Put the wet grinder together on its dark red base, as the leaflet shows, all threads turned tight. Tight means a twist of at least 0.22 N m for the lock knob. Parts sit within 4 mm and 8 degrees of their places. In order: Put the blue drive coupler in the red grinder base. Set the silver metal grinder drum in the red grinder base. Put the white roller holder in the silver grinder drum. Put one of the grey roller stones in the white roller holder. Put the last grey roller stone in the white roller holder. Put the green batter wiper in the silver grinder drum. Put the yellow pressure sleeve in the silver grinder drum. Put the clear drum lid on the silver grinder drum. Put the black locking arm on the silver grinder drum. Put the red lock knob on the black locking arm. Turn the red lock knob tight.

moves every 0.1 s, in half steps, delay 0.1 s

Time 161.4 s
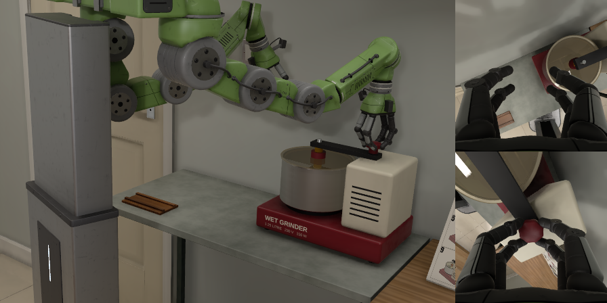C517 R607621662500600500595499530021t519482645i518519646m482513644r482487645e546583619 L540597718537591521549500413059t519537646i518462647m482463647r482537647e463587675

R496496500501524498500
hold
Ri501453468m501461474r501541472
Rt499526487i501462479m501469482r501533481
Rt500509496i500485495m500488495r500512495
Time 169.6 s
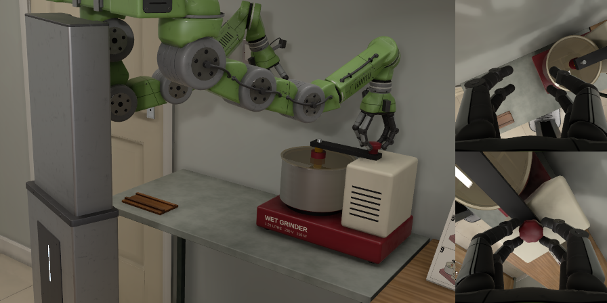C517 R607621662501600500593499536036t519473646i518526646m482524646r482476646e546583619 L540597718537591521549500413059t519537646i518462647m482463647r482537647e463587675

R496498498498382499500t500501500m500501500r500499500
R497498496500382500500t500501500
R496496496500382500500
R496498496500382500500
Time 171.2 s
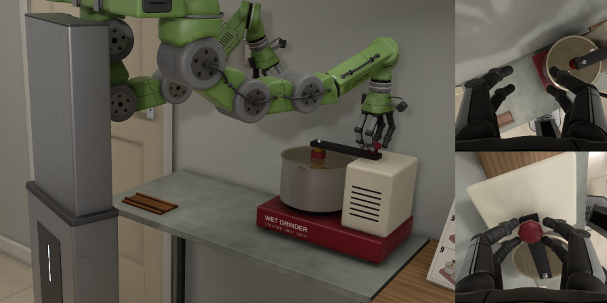C517 R607621662500600500431500427037t519473646i518527647m482526646r482474646e545577618 L540597718537591521549500413059t519537646i518462647m482463647r482537647e463587675

R495498497498382499500
R496498498501382498500
R496498498500382500500
R497498496500382500500
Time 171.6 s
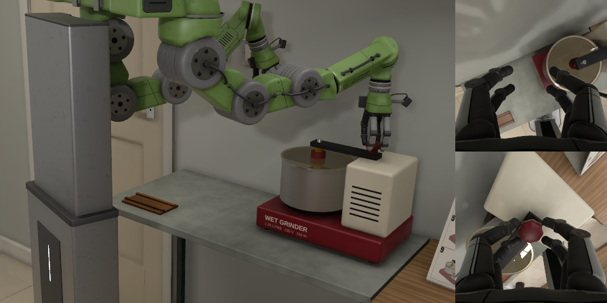C517 R607621662501600500515500401037t519473646i518527647m482526646r482474646e544573618 L540597718537591521549500413059t519537646i518462647m482463647r482537647e463587675

R496498498500392500500
R496500498500432500500
hold
hold
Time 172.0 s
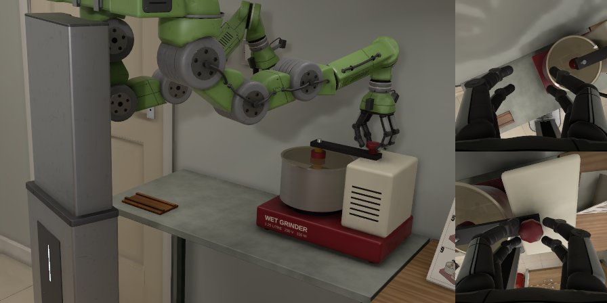C517 R607621662501600500571500430037t519473646i518527647m482526646r482474646e543569617 L540597718537591521549500413059t519537646i518462647m482463647r482537647e463587675

hold
Rt500504500i500495500m500496500r500504500
R496500498
Rt500504500i500495500
Rt500504500i500495500m500496500r500504500
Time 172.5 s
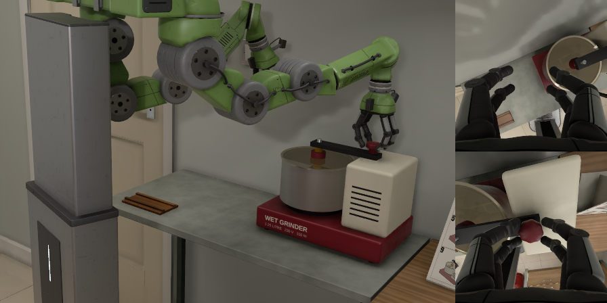C517 R607621662501600500571500429031t519476646i518524647m482524646r482476646e543569617 L540597718537591521549500413059t519537646i518462647m482463647r482537647e463587675

Rt500504500i500495500r500504500
R496498498500506500500t500504500i500498500m500496500
R496498498500544500500t500499501i500501500m500496501r500504501
R497498496500586500500t500498500r500499501
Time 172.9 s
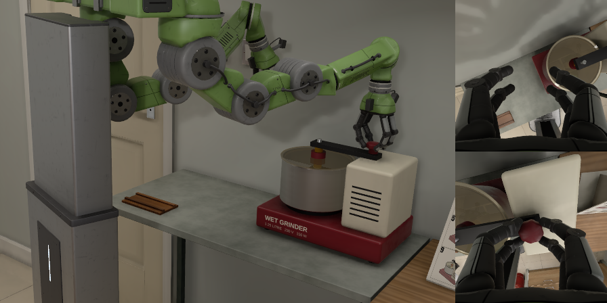C517 R607621662501600500569500428025t519480647i518521647m482520646r482480646e544569618 L540597718537591521549500413059t519537646i518462647m482463647r482537647e463587675

R497500496500606500500t500508497i500488496m500491497r500509497
R496500498501610498500t500523490i500468485m500473486r500528486
R496498498501608498500t500534482i500455472m500459473r500543473
R496498498500608500500t499535479i500454468m500457470r500545469
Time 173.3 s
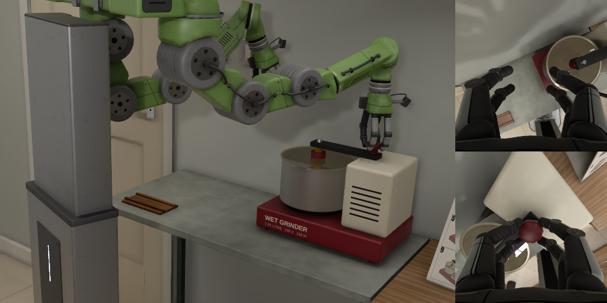C517 R607621662501600500503500400022t519481646i518518646m482517646r482482646e544573618 L540597718537591521549500413059t519537646i518462647m482463647r482537647e463587675

R499496497500608500500t499534480i500454469m500459471r500543470
R497496496500608500500m500459472r500542471
R498496495500608500500t499533481
R498496495500608500500
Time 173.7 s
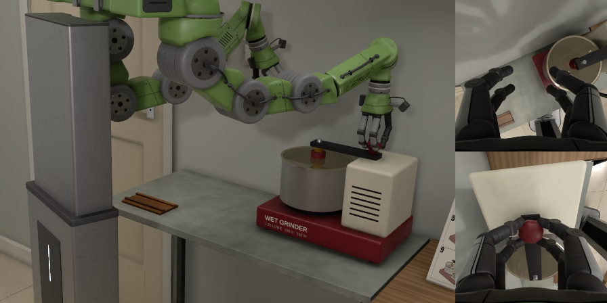C517 R606622663501600500429500430019t520483645i518517645m482515645r482484645e544577618 L540597719537591521549500413059t519537646i518462647m482463647r482537647e463587675

R498496495501608498500
R498496495501608498500
R496496494502610501500
R496496494502610501500
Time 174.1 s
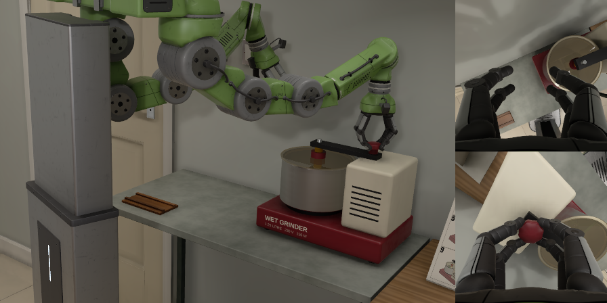C517 R607622663501600500400501504019t520483645i518518645m482515645r482484645e545580619 L540597719537591521549500413059t519537646i518462647m482463647r482537647e463587675

R496496494501608498500
R495496493501608498500
R495496493500608500500
R494496495500608500500
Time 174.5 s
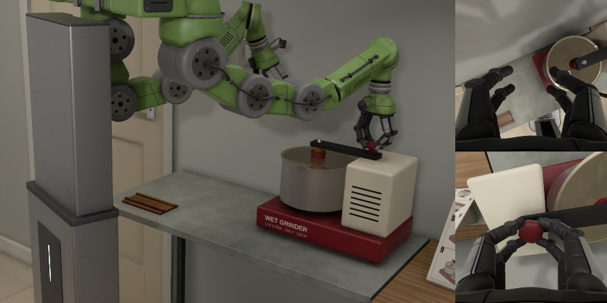C517 R607622663501600500436501577019t520483645i518518645m482515645r482484645e546582619 L540597719537591521549500413059t519537646i518462647m482463647r482537647e463587675

R494496495501608498500
R494496495501608498500
R494496495500608500500
R494496495500610500500
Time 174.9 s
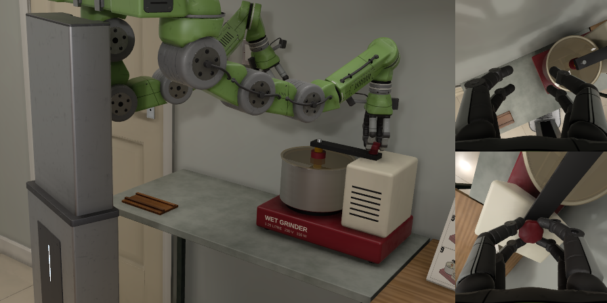C517 R607622662501600500512500599019t520483645i518518645m482515645r482485645e546582619 L540597718537591521549500413059t519537646i518462647m482463647r482537647e463587675

R493496496501608498500
R493496496501604498500
R493496496500588500500
R495496497500568500500
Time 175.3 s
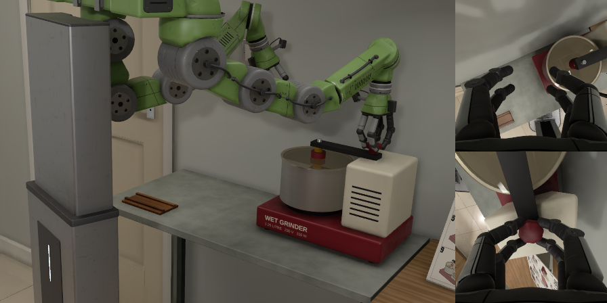C517 R607622662501600500581499559019t520483645i518518645m482515645r482485645e546583619 L540597718537591521549500413059t519537646i518462647m482463647r482537647e463587675

R495496497500550500500
R495496497500536500500
R495496497500520500500
Rt497531482i501455470m501459472r501542471
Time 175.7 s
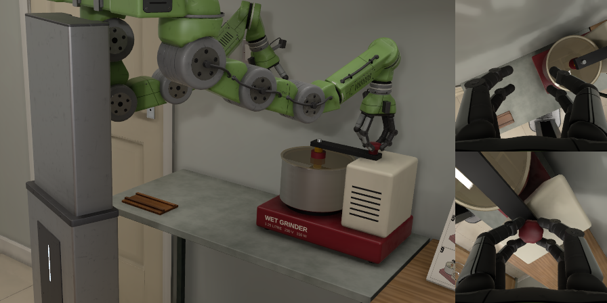C517 R607622662500600500598500522018t520484645i518517645m482515645r482485645e546583619 L540597718537591521549500413059t519537646i518462647m482463647r482537647e463587675

hold
Ri501455470m501459472r501542470
Ri501455470m501459472r501542470
Ri501455470m501459472r501542470
R495496497498514499500i501455470m501459472r501542470
R495496497498538499500i501455470m501459472r501542470
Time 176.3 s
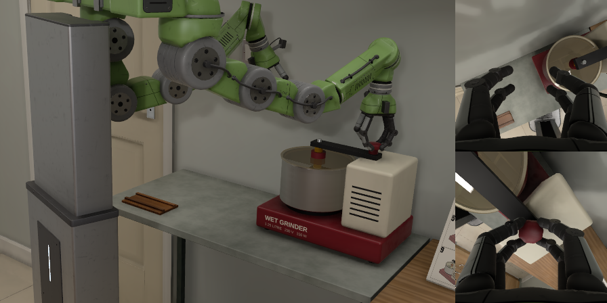C517 R607622662500600500598500519017t520484645i518517645m482515645r482485645e546583619 L540597718537591521549500413059t519537646i518462647m482463647r482537647e463587675

R495496497500550500500i501455469m501459471r501542470
R495496497501544498500i501455469m501459471r501542470
R495496497501530498500i502455470m502459472r502542471
R495496497500516500500i502455470m502459472r502542471
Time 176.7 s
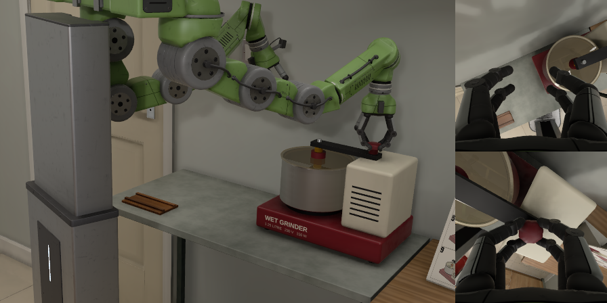C517 R607622662501600501599499489018t520484645i518517645m482515645r482485645e546583619 L540597718537591521549500413059t519537646i518462647m482463647r482537647e463587675

Ri502455470m502459472r502541471
Ri502455469m502459472r502541471
Ri502455469m502459472r502541471
Ri502455469m502459472r502541471
Rt498524488i502464480m502467481r502533481
Rt499509497i501486495m501488495r501512495
R496494498t500499500i500500501m500500501r500500501
Rt500499500i500501500m500501500r500499500
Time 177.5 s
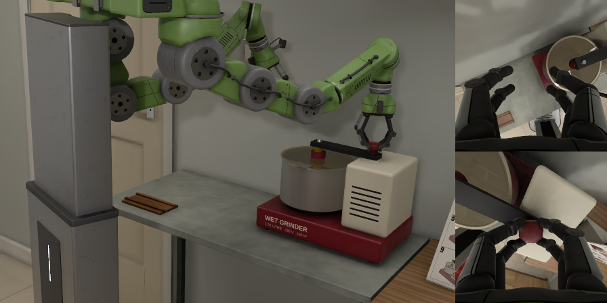C517 R607622662501600501599499486019t520483645i518518646m482515645r482485645e546584619 L540597718537591521549500413059t519537646i518462647m482463647r482537647e463587675

Rt500499500i500501500m500501500r500499500
Rt499500499i500501499m500502499r500499499
R494494499t499496500i500505500m500507500r500494500
R494478499t498492500i500508500m500511501r500490500
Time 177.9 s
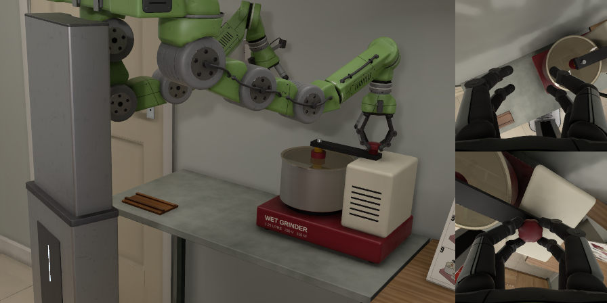C517 R607621662501600501599499485025t520480646i518520646m482518645r482482646e546583619 L540597718537591521549500413059t519537646i518462647m482463647r482537647e463587675

R496460498t499491500i500508500m500511501r500489500
R495452497501504498500t499496501i500504500m500506501r500494501
R492454494503508495500m500502501
R490456493504510496500
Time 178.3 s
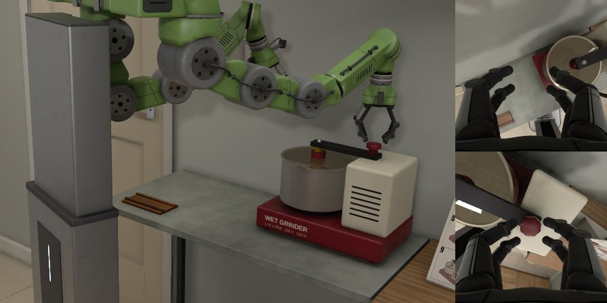C517 R607614662501600501599499483041t519471646i518528646m482528646r482472646e547580620 L540597719537591521549500413059t519537646i518462647m482463647r482537647e463587675

R486460488505512494500m500499500
R474472480508516488500
R461486474513516482500
R451504469516510472500
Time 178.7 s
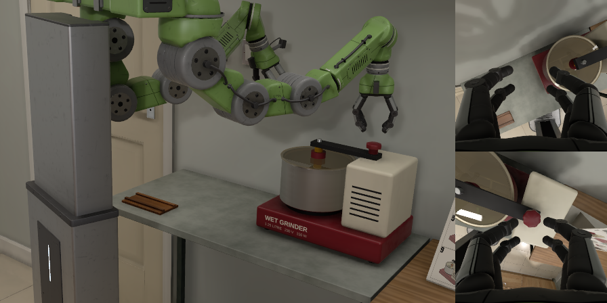C517 R604607660508600505596494474040t518472647i518528646m482528647r482472647e543579617 L540597718536591521549500413059t519537646i518462647m482463647r482537647e463587675

R446518464515502465500e425604458
R449510463514492467500
R453490468513482473500
R461480474508480484500
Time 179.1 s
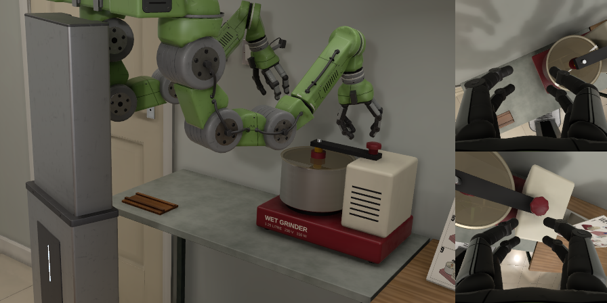C517 R594609653531594517592475470040t518472647i518528646m482528647r482472647e527599607 L540597718537591521549500413059t519537646i518462647m482463647r482537647e463587675

R472478480504484493500
R486484488501490498500
R494492495
R496496498
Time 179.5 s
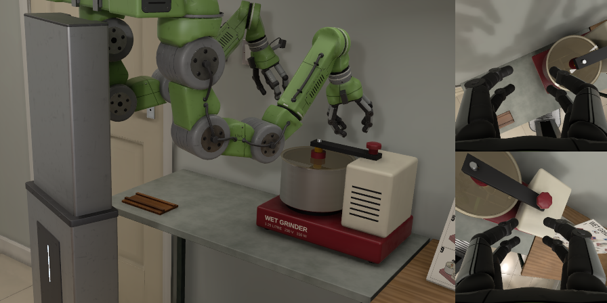C517 R588606649535590525593469480040t518472647i518528646m482528647r482472647e522604602 L540597718537591521549500413059t519537646i518462647m482463647r482537647e463587675

hold
hold
hold
hold
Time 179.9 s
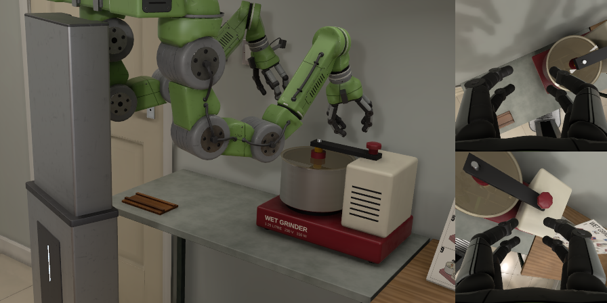C517 R588605649535590525593469480040t518472647i518528646m482528647r482472647e522603602 L540597718537591521549500413059t519537646i518462647m482463647r482537647e463587675

hold
hold
hold
hold
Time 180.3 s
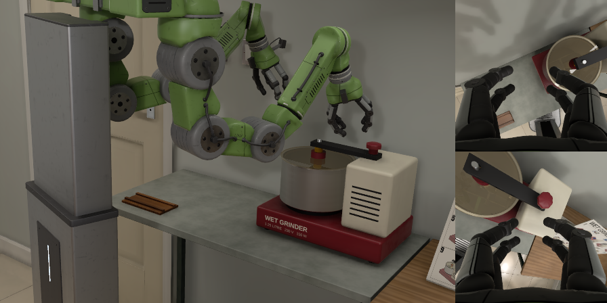C517 R588605649535590525593469480040t518472647i518528646m482528647r482472647e522603602 L540597718537591521549500413059t519537646i518462647m482463647r482537647e463587675

done
